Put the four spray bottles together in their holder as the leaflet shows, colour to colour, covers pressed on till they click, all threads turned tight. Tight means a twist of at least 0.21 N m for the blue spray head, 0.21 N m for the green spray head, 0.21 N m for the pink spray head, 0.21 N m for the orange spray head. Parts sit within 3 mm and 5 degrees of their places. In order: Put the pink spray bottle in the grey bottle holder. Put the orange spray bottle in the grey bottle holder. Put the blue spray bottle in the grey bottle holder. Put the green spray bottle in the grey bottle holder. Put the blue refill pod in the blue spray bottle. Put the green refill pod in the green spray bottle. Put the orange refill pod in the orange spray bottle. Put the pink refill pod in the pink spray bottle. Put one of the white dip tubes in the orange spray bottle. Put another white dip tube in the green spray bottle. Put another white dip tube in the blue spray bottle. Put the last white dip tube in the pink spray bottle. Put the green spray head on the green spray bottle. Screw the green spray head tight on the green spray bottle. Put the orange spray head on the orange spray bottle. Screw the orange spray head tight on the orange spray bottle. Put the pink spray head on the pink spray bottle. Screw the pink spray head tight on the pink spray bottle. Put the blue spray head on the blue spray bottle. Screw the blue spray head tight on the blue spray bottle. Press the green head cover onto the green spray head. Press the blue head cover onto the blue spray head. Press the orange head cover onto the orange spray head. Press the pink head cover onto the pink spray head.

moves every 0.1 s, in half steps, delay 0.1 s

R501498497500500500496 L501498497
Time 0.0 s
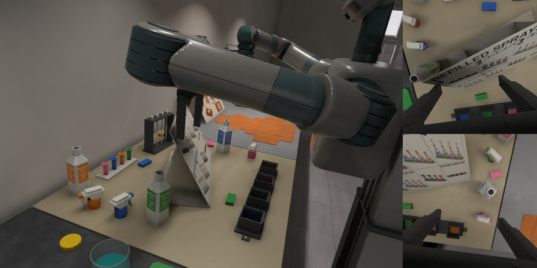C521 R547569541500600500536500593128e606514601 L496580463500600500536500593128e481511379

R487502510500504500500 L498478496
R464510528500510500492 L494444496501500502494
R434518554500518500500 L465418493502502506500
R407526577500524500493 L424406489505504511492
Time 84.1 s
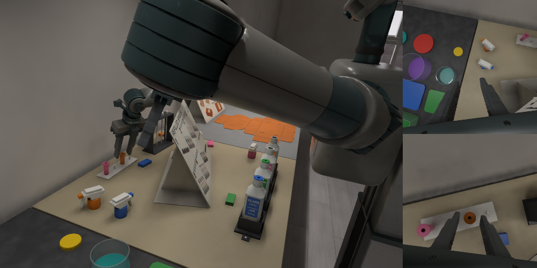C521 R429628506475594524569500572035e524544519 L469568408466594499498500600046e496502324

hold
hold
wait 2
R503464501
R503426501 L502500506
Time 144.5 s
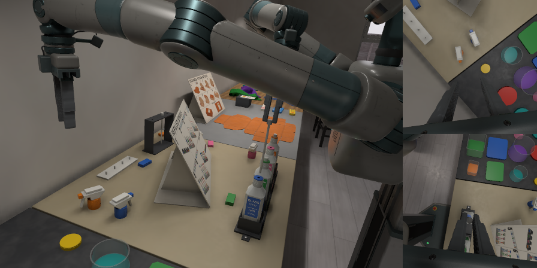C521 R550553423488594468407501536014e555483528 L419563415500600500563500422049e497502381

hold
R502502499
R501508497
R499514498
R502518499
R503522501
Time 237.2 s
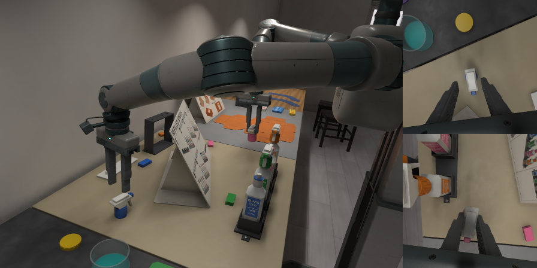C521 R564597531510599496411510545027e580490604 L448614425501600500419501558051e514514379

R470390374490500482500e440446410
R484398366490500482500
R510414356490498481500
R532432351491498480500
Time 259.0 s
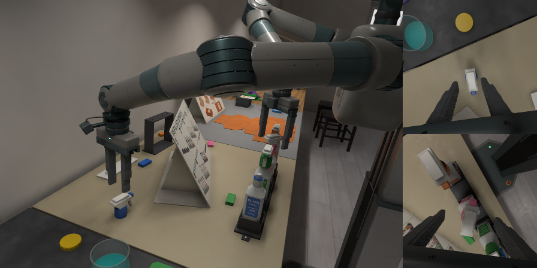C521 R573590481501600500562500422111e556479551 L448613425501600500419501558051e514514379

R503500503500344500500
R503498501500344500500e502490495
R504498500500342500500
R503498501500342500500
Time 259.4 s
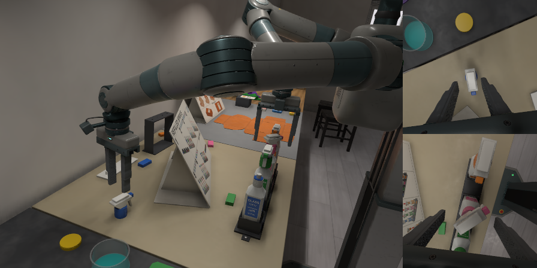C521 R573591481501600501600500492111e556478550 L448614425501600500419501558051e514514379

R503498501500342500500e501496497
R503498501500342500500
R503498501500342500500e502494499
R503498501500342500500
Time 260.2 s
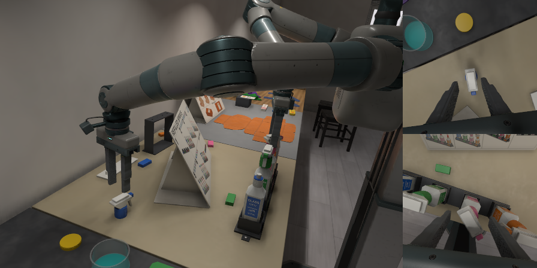C521 R573590481500600500501500600071e556476550 L448613425501600500419501558051e514514379

R503500501500452500460
R503498501500478500460
R504498500500494500490e501494497
R504498500500522500490
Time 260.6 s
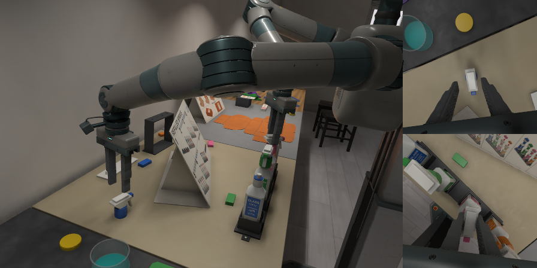C521 R573591481500600500473500596027e556477550 L448614425501600500419501558051e514514379

R504498500500554500490
R503498501500592500500
R503500501500622500500e498510505
R503500501500642500500
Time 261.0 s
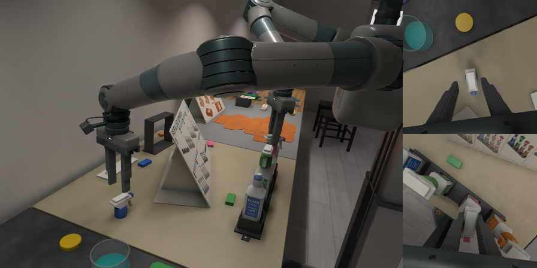C521 R573591481500600501502499600027e556477550 L448614425501600500419501558051e514514379

R503500501498654501500e499506507
R505500502500658500500
R505500502500658500500e499506507
R504500500500658500500
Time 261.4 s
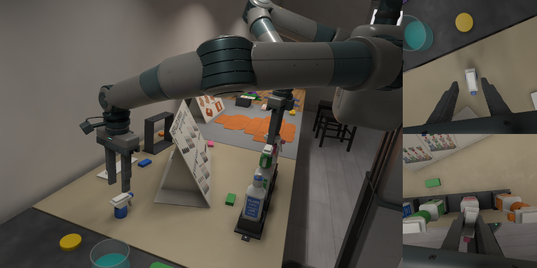C521 R573591481500600501573500569027e556477550 L448614425501600500419501558051e514514379

R504500500500658500500e499508507
R504500500500650500500
R504498500500632500500
R504498500500602500500e499506507
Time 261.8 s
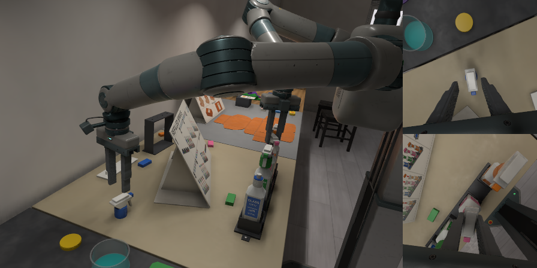C521 R573591481500600501600500494027e556478550 L448614425501600500419501558051e514514379

R504498500499564498500
hold
hold
hold
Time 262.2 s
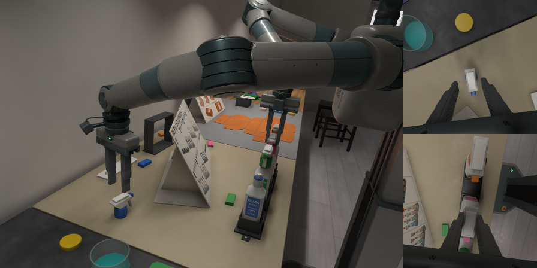C521 R573591481500600501592500461027e556479551 L448614425501600500419501558051e514514379

hold
hold
R505498502500496500500
R505498502500490500500
hold
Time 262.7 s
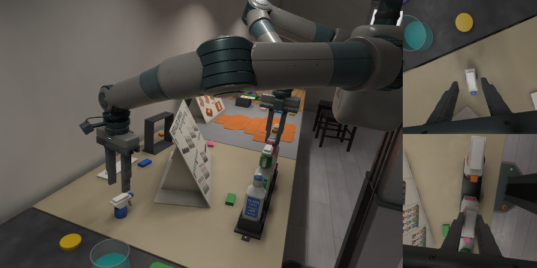C521 R573591481500600500592500461027e556479551 L448614425501600500419501558051e514514379

R503498501499492498518
hold
hold
hold
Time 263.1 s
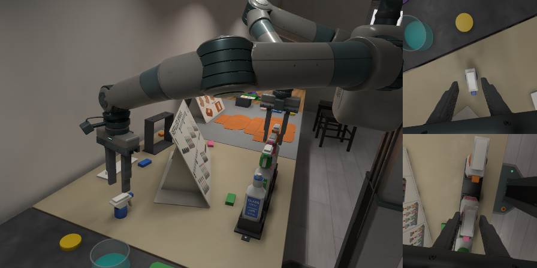C521 R573591481500600500593500464045e556479551 L448613425501600500419501558051e514514379

R503494501
R504468500
R503432503e520448517
R503390507e537418530
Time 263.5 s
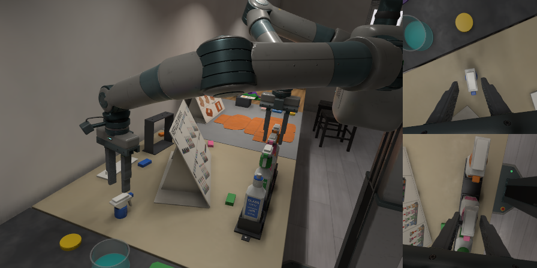C521 R573589481501600500594499465045e557476552 L448614425501600500419501558051e514514379

R500358515501502502500
R497344538501506502500
R493348566502510504500
R488372603502516504500
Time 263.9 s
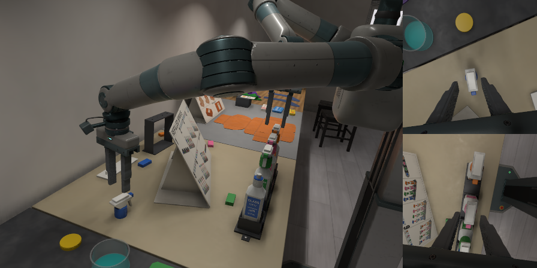C521 R572568484500600501593500463045e566461561 L448614425501600500419501558051e514514379

R481400634502520506503e598450647
R476434658502526506500e604476656
R473460670504528505500e606496657
R473480677504528505500e608516652
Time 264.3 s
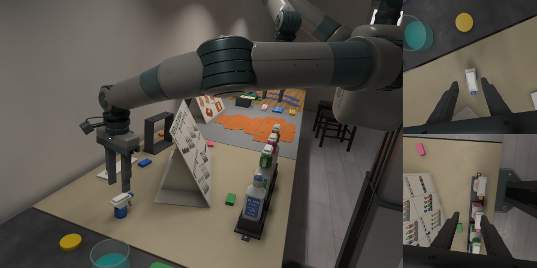C521 R569553504497600501588503453048e582454584 L448613425501600500419501559051e514514379

R472490679505526507500e611526642
R472496679507526506500
R473500681508526508500
R473504681507526506500
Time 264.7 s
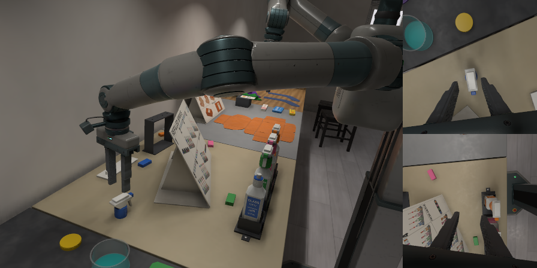C521 R564551531495600504581506441048e599459606 L448613425501600500419501558051e514514379

R474506683507524506500e614548599
R474508683507524506500e609550586
R473510681508522508503e602548572
R473516677509522507500e590552562
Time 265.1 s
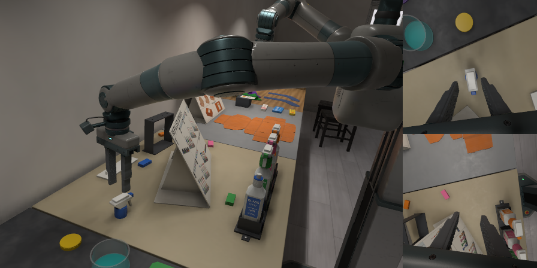C521 R559552558492599507572510432048e617466621 L448613425501600500419501558051e514514379

R475526665509520505500e573552549
R481542628506516504500e545548533
R486554584
R493546544503506503500
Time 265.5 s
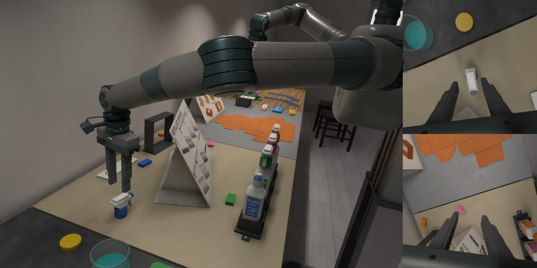C521 R556557581491599510565514425051e627474628 L449613425501600500419501558051e514514379

R499530518
hold
hold
hold
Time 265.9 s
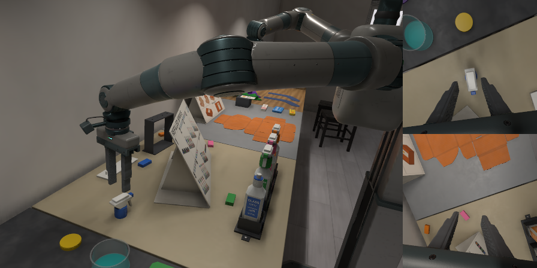C521 R555562585490599512563515424051e627476629 L448613425501600500419501558051e514514379

hold
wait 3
R499498498
hold
hold
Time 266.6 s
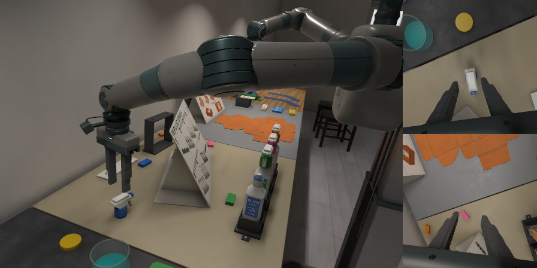C521 R555562585490599512563515424051e627476629 L448613425501600500419501558051e514514379

hold
hold
L502520506
L504542509
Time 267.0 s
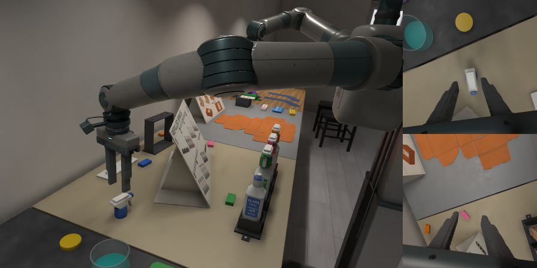C521 R554562585490599512563515424051e627476628 L448614425501600500419501558051e514515379

L504562509500498500500
L503570507
L503570503
L503562501
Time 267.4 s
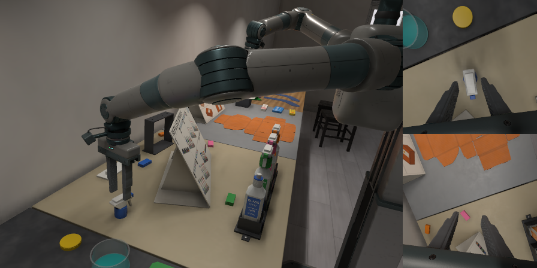C521 R554562585490599512563515424051e627476628 L449624426501600500418501558051e513520383

L503544501
hold
hold
hold
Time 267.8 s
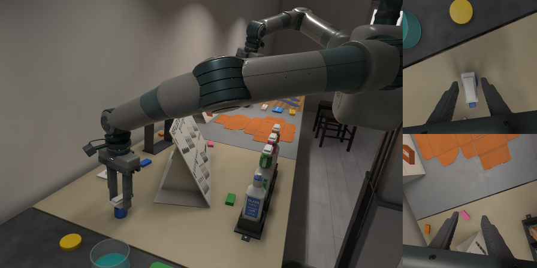C521 R554562585490599512563515424051e627476628 L449630426501600500418501558051e513524385

hold
L504498498501500502460
L504498498500500500460
L504498498500500500467
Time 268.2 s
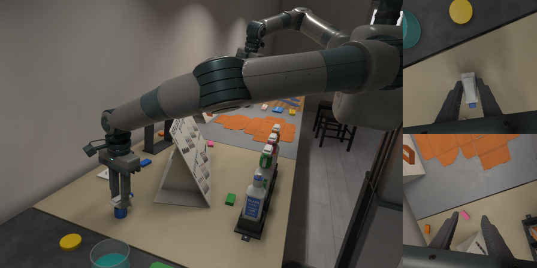C521 R554562585490599512563515424051e627476628 L449630426500600500418500558027e513524384

hold
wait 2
L504466500
L513434499
L541402493497498499500
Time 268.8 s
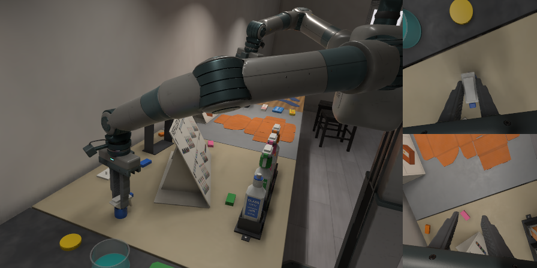C521 R554562585490599512563515424051e627476628 L449628426501600500418501558027e513522383

L580390490496498495500
L619396484495496493500e532426417
L646408479495496489500e540436411
L660420477494494487500e546446415
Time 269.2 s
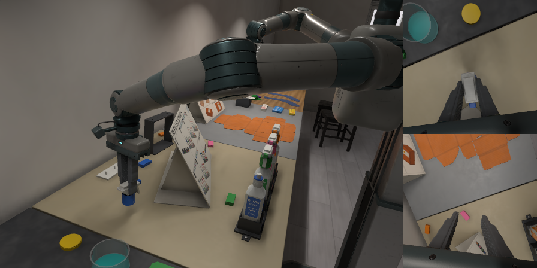C521 R555562585490599512563515424051e627476628 L460613425502600498418502557027e518511370

L667426479494494487500e547458421
L669428484494494485500e547462428
L669426493494494485500
L666422512494492485500
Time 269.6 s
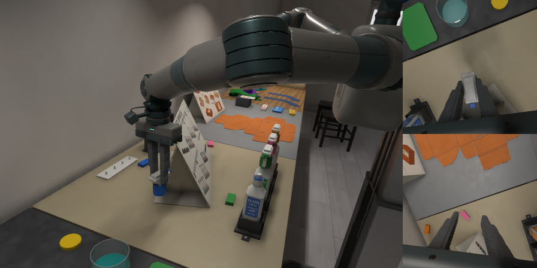C521 R555562585490599512563515424051e627476628 L484602422507600496416509554027e526504357

L660418529494492485500
L651416553493492483500
R503500501 L641416575493492483500e477460538
L626416596493494483500
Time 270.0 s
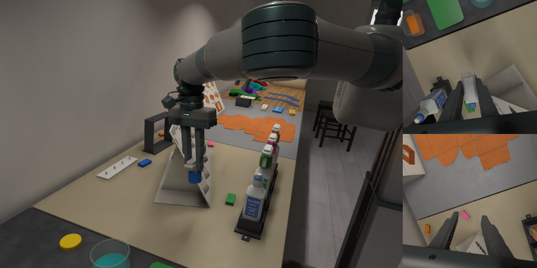C521 R555562585490599512563515424051e627476628 L508589427514599493415516550027e528500355

L612418615494494485500
L597420630494494485500
L586424640494492485500e436448636
L578426647494494487500e440446650
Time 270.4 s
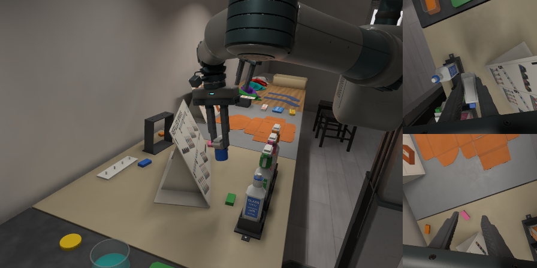C521 R555562585490599512563515424051e627476628 L525577444522597490415524547027e519492371

L573428649494494487500e448448653
L570432648497494488500e458456657
L566444639497494488500e468466649
L552478611498494490500
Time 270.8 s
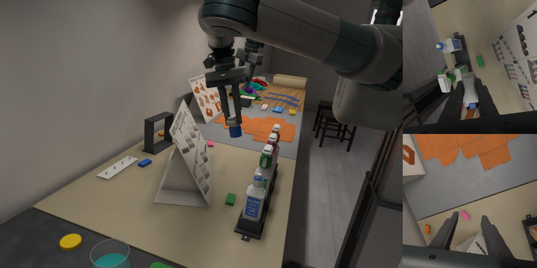C521 R555562585490599512563515424051e627476628 L535567466528595487415531543027e512484394

L536514574
L521526539
L511520515
hold
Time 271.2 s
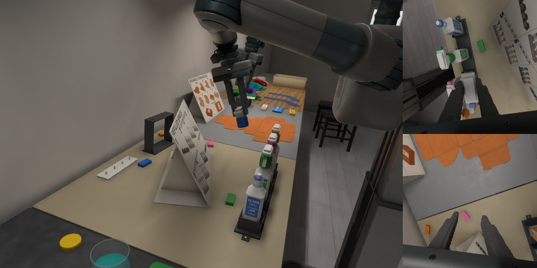C521 R555562586490599512563515424051e627476628 L541567479532594487415534541027e510485405

hold
hold
hold
hold
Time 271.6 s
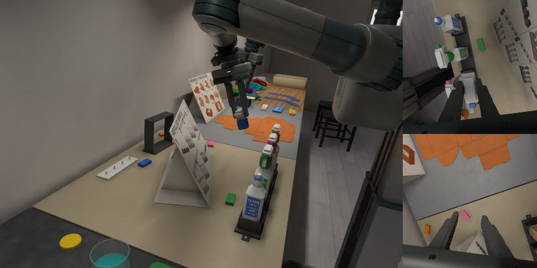C521 R555562585490599512563515424051e627476628 L541568479532594487415534541027e510486405

hold
L500500496
hold
L500500496
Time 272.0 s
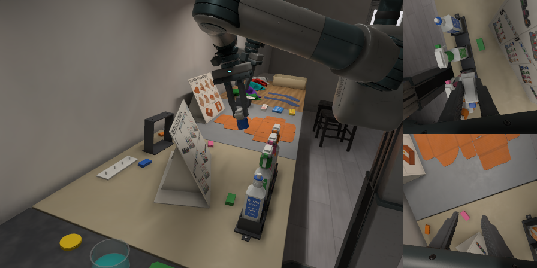C521 R555562585490599512563515424051e627476628 L541568479532594487415534541027e510486405

hold
hold
B499503500
B494511500
B488524500
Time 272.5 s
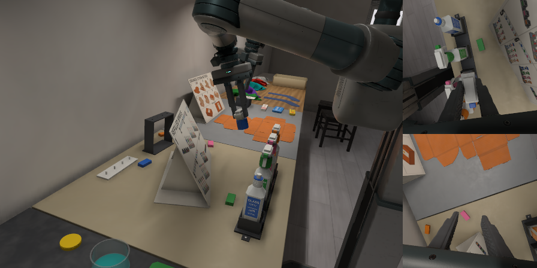C521 R555562585490599511563515424051e627476627 L541568478532594487415534541027e510486403

R503494488502500499500 B481537500
R504490483 B476547500
B472553500
B471556500
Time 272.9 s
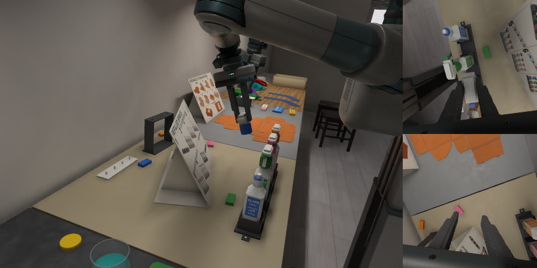C521 R557562566490599512563515424051e628475606 L543568460532594487415534541027e512486381

B472556500
B474552500
B476546500
B481537501
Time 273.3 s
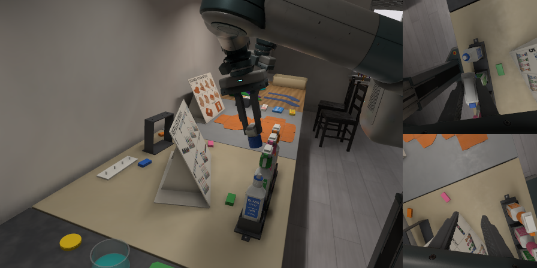C521 R559562541491599512563515424051e631476582 L545568434532594488415534541027e514486358

B487526501
B494513500
hold
hold
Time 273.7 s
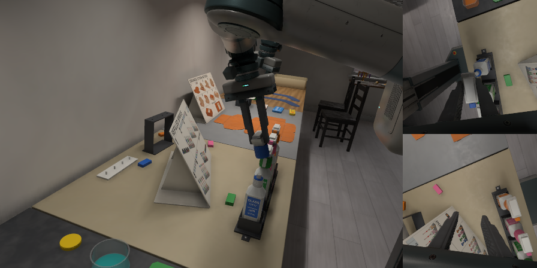C521 R560561529491599513563516424051e632476574 L546568422532594488415534541027e515486350

L502498506
hold
hold
hold
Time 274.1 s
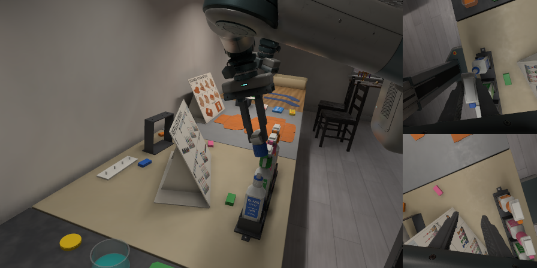C521 R560562532491599512563515424051e632476574 L546568425532594487415534541027e515486350

hold
hold
hold
hold
